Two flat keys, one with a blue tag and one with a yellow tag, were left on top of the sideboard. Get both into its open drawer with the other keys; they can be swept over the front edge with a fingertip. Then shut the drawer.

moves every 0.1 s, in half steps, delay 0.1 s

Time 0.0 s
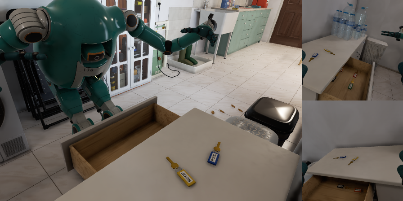C530 R418548366595507468467517407126t500425646i512574647m488574647e315579432 L556544476456507411412480542126t500575645i512426647m488426647e530580563

hold
R512506498502494502500
R532514496505486505500
R560520493506488509500
R584526491509494515500
R597530488509500517500
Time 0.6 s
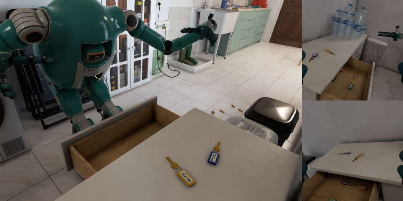C530 R427551365596513475473519405126t500425646i512574647m488574647e316577423 L556544476455507411412480542126t500575645i512426647m488426647e530580563

R606532489509504517500e536440384
R606530493509510517500e565474387
R604528491509514517500e586496393
R600526490507516515500e596496401
R592524491504516513500e591472410
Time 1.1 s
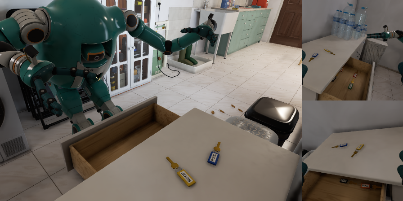C530 R455560361591530470463522410126t500425646i512574647m488574647e329566393 L556544476455507411412480542126t500575645i512426647m488426647e530580563

R584522493504516511500e585448418
R582522491506514511500e591458429
R581522489506510511500
R584522491506506513500
R592526491509504515500
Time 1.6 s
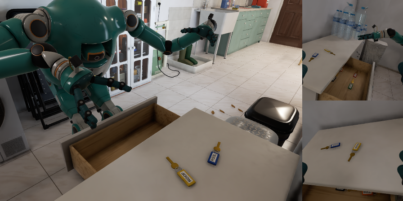C530 R478566357583540460450521416126t500425646i512574647m488574647e354559373 L556544476455507411412480542126t500575645i512426647m488426647e530580563

R604528491509504515500
R610532490509504515500
R608532491509504515500
R606534491509506515500
R604538489507506515500
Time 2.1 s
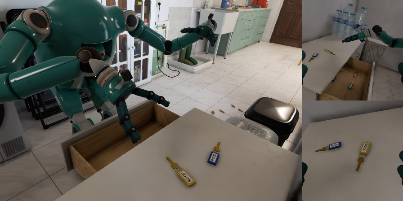C530 R505575353574555461443521421126t500425646i512574647m488574647e389567368 L556544476455507411412480542126t500575645i512426647m488426647e530580563

R602542490507506515500
R600544490509506515500
R592548489506504509500
R576550492
R554546496
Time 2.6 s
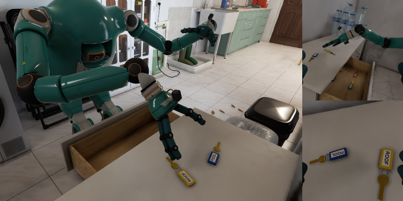C530 R531587350565566462437519425126t500425646i512574647m488574647e419567374 L556544476455507411412480542126t500575645i512426647m488426647e530580563

R536536498
R518522497
hold
hold
hold
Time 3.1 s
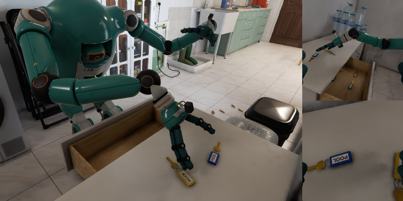C530 R538593349565565462437519425126t500425646i512574647m488574647e427568379 L556544476455507411412480542126t500575645i512426647m488426647e530580563

R500502500
R502504498
R503508495
R503508493
R503510493
R503510493
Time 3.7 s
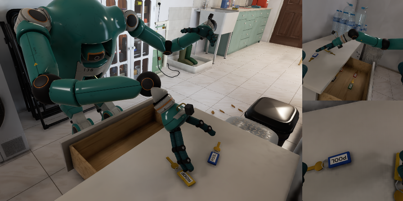C530 R538595348565565462437520425126t500425646i512574647m488574647e427569379 L556544476455507411412480543126t500575645i512426647m488426647e530580563

R503510495
R502510498
R500510498
R500500500
hold
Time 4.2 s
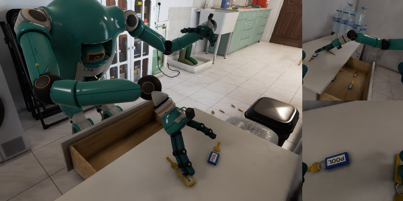C530 R539597347566565461437519425126t500425646i512574647m488574647e428569379 L556544476455507411412480543126t500575645i512426647m488426647e530580563

hold
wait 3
R498504500
R498506502
R501506518500498500500
R505506538502496502500
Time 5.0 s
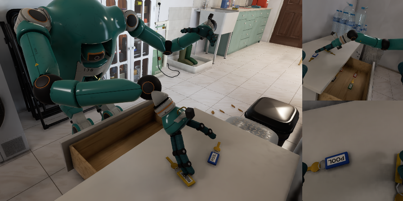C530 R539597348566565461437519425126t500425646i512574647m488574647e428569379 L556544476455507411412480543126t500575645i512426647m488426647e530580563

R504504558502492502500
R505504574502490502500
R506504586504488501500m500497501
R505502595504486501500
R504502599502486502500
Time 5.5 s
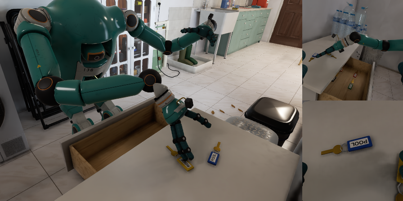C530 R541597363567566466442518421126t500425646i512574647m488576646e428572381 L556544476455507411412480543126t500575645i512426647m488426647e530580563

R500502602502486502500m500497502
R498502600502486502500
R495502596504488501500m500497501
R489502596504486501500
R482502593502486502500m500497501
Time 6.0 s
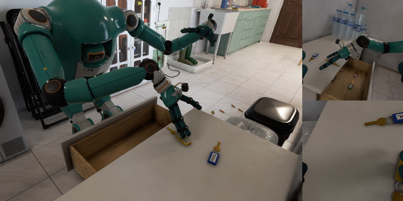C530 R541597390570568476452518414126t500425646i512574647m488575647e431575385 L556544476455507411412480543126t500575645i512426647m488426647e530580563

R478500579502488502500
R477500565502490502500
R475500551502492502500
R473498540502494502500
R471500532m500499500e489516504
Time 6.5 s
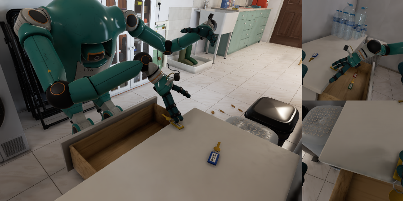C530 R536597410571569483461518410126t500425646i512574647m488573647e431578388 L556544476455507411412480543126t500575645i512426647m488426647e530580563

R474498523m500501499
R492484503
R513472479m500502499
R531470456500504498500
R544472439499506496500
